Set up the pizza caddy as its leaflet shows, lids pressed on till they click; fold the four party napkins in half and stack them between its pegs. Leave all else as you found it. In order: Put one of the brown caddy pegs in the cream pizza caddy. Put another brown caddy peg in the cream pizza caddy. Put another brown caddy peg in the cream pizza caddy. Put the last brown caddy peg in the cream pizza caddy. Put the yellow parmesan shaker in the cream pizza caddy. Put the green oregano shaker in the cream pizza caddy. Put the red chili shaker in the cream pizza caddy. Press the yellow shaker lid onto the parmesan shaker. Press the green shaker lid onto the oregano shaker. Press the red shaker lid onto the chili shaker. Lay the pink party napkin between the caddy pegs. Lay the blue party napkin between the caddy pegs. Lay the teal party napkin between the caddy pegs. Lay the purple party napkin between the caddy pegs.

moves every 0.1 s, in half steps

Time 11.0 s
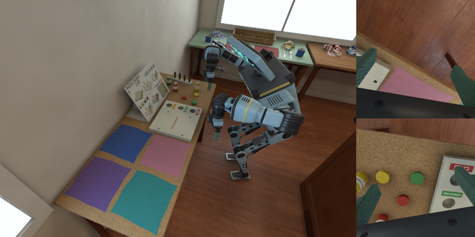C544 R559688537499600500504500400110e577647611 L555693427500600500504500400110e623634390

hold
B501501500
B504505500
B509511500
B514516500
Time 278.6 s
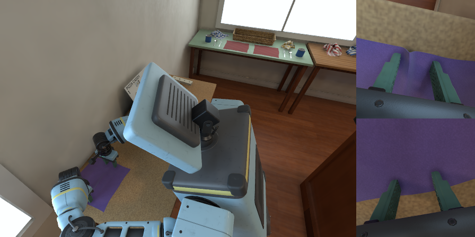C544 R409733393500600500406500535047e475662428 L390733344500600500406500535047e433657284

hold
R498502501501500502494 L500504500500500500495
hold
hold
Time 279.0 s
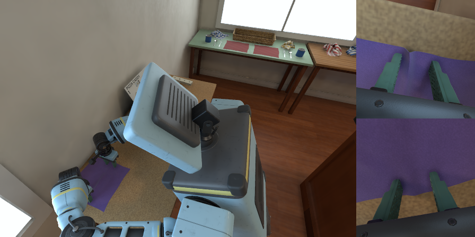C544 R409733392500600500406500535041e475662428 L390733344500600500406500535042e433657284

hold
R497504502500500500494 L500504500500500500494
hold
hold
hold
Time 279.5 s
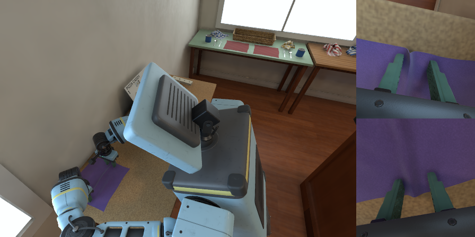C544 R409733392501600500406500535036e475662427 L390733344500600500406500535036e433657284

R498504501500500503494 L498506501502500499494
hold
R497506502500502500500 L499506498500500500500
hold
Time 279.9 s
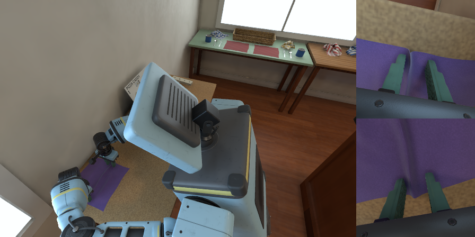C544 R409733392500600500406500535030e475662428 L390733344500600500406500535030e433657284

hold
R497504502500500500500 L498506501499500498500
R498504501500500497495 L498506501499500496494
hold
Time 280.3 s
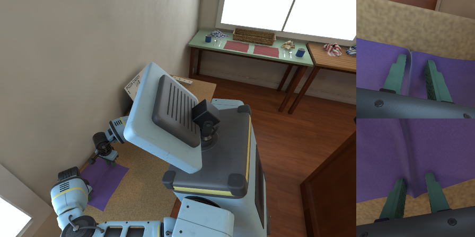C544 R408733393501600500406501535026e475662427 L390733344501600500406501535025e433657284

L502506499499500498500
hold
hold
R498504501499500498494 L502506499499500498495
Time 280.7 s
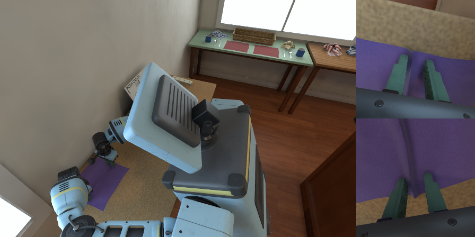C544 R408733393501600500406501535025e475662427 L390733344501600500406501535024e433657285

hold
hold
hold
R501506502500500500497 L502506499499500498496
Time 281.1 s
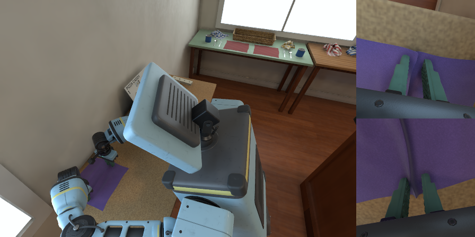C544 R408733393501600499406502535016e475662426 L390733344501600499406501535017e433657285

hold
R503504500
hold
R502504499499500498497 L502506499500500497496
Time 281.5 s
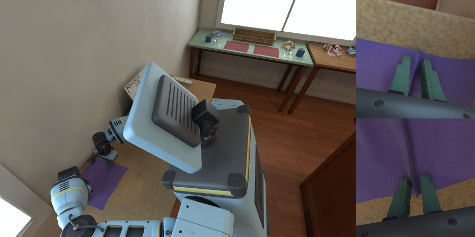C544 R408733393501600499406501535013e475662427 L390733344501600499406502535013e433657285

hold
R500504500500500500497 L500506497500500500500
hold
R501504502500500497495 L499506498500500500494
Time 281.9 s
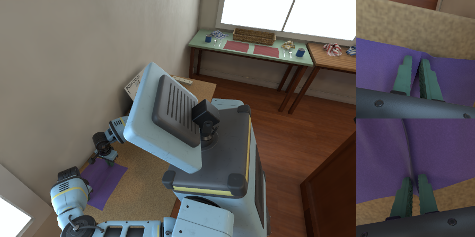C544 R408733393501600499406501535004e475662427 L390733344501600499406501535009e433657284

R501504502500500497495 L500506500500500500494
R500504500500500500495
hold
hold
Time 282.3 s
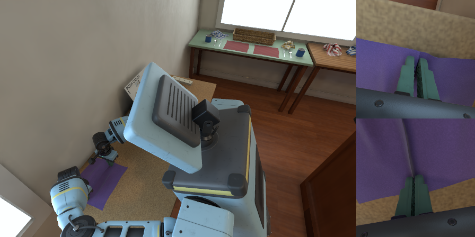C544 R408733393501600500406501535002e475662427 L390733344501600500406501535007e433657284

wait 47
L499502498499500498507
L500496497499500498524
L503492498501500502500
L504486499502500503517
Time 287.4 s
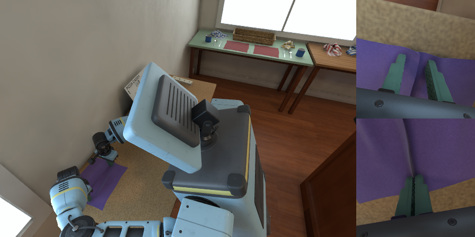C544 R408733393501600500406501535002e475662427 L390732343501600499406501535031e432657283

hold
L500498500
hold
hold
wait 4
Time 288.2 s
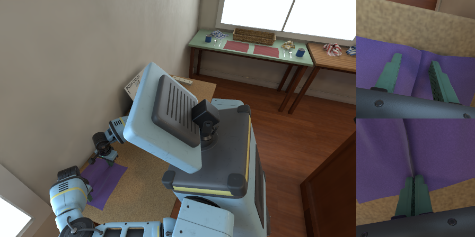C544 R408733393501600500406501535002e475662427 L391731343501600500406501535042e432656283

L497506500
L496510501
L497514502
L498514501
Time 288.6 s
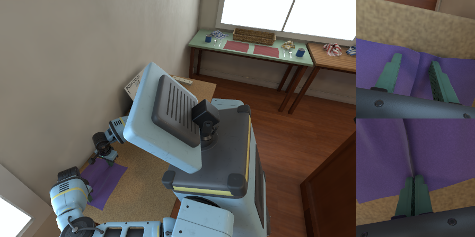C544 R408733393501600500406501535002e475662427 L390733344501600500406501535042e433657283

L498512501
L498508501
hold
hold
L498508501499500498505
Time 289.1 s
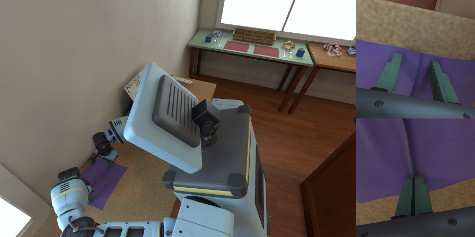C544 R408733393501600500406501535002e475662427 L390733344500600500406500535041e433658284

hold
hold
hold
L497508500500500500505
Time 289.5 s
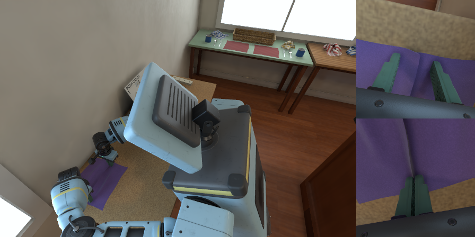C544 R408733393501600500406501535002e475662427 L390733344500600499406501535050e433658284

hold
L497508500500500500505
hold
L499508498499500498505
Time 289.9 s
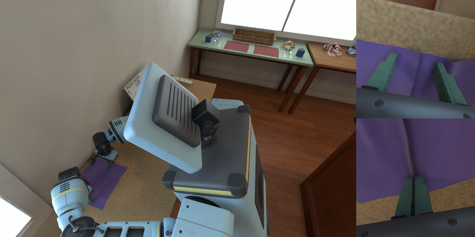C544 R408733393501600500406501535002e475662427 L390733344500600500406500535055e433658284

hold
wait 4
L497508500502500499505
L496508501502500499509
L494508502499500498500
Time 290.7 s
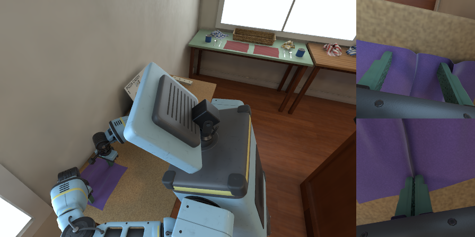C544 R408733393501600500406501535002e475662427 L390733344500600500406500535068e433658284

L494508502499500498505
L492508503
L491508502500500500505
L493508500
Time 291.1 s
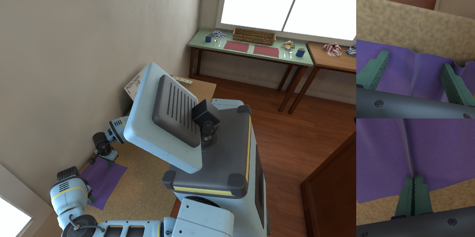C544 R408733393501600500406501535002e475662427 L389733344500600500406500535077e433658285

L493508500499500498505
L491508502
hold
L496508501
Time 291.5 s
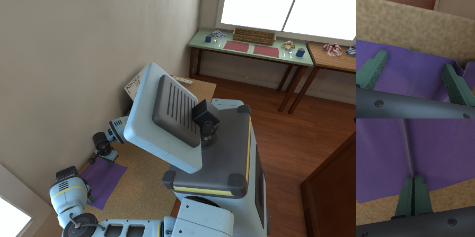C544 R408733393501600500406501535002e475662427 L387733345500600500406500535081e433658286

hold
hold
hold
L497506500498500494497
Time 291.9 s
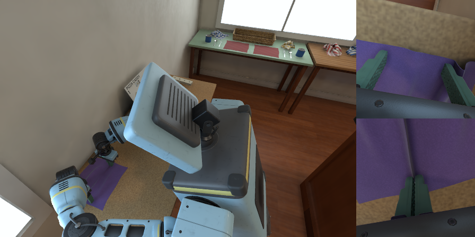C544 R408733393501600500406501535002e475662427 L387733345500600500406500535081e433658287

L496504501497500490493
L496504501496500488500
L496504501494500489492
L493506500497500492500
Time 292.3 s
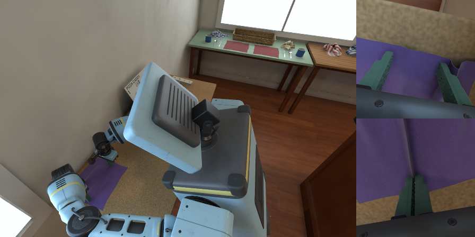C544 R408733393501600500406501535002e475662427 L386733345507600498407507535065e433659292

L494506502498500494492
L491508502
L492508503499500498495
L492510503502500503500
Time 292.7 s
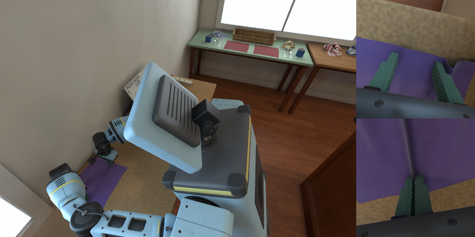C544 R408733393501600500406501535002e475662427 L384733346508600497407509535051e434660296

L494510502503500508500
L493512500503500510500e498492484
L496512501503500510496
L500510500502500506500
